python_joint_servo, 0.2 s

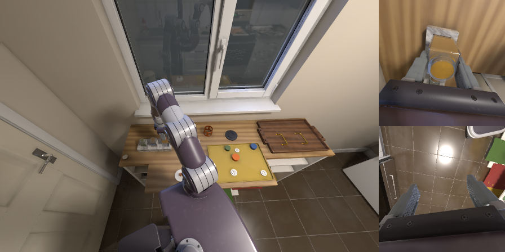R joints 60 22 29 102 0 27 -60, 237 -498 1083, 0 0 -100, 0 100 0, 94. L joints 97 54 2 99 1 26 59, 7 609 1014, 1 -1 -100, -38 -93 0, 54. Torso joints 891. Base. Head 67 52. Camera -31 70 1760, 25 57 -78, 92 -40 0
right.servo_j([1.050, 0.388, 0.509, 1.781, 0.000, 0.466, -1.050])
right.gripper.move(0.094)
left.servo_j([1.699, 0.936, 0.038, 1.731, 0.019, 0.445, 1.036])
left.gripper.move(0.054)
torso.move(0.891)
base.move(0.000, 0.000, 0.000)
head.move(1.161, 0.901)

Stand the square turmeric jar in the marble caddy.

right.servo_j([1.050, 0.389, 0.509, 1.779, -0.001, 0.465, -1.049])
left.servo_j([1.717, 1.000, 0.048, 1.679, 0.014, 0.412, 1.032])
left.gripper.move(0.045)
head.move(1.159, 0.901)
